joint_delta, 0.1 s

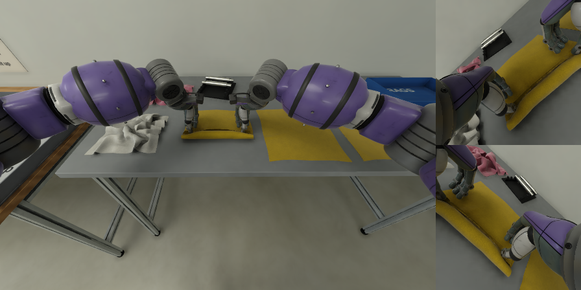R joints 111 33 -81 89 57 -71 49, 623 -85 882, -8 -2 -100, 98 18 -8, 19, tips 15 30 124, 21 64 125, 4 63 125, -13 64 122. L joints 115 34 -86 89 60 -68 50, 623 92 881, -9 2 -100, -98 17 9, 18, tips 15 -30 124, 21 -63 125, 4 -64 125, -13 -64 122. Torso joints 357. Base. Head 0 46. Camera 188 0 1238, 70 0 -72, 0 -100 0

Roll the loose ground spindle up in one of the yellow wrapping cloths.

R506503506504505495498499t500500500i500500500m500500500r500500500 L506503504506501494500499t500500500i500500501m500500500r500500500 E500499
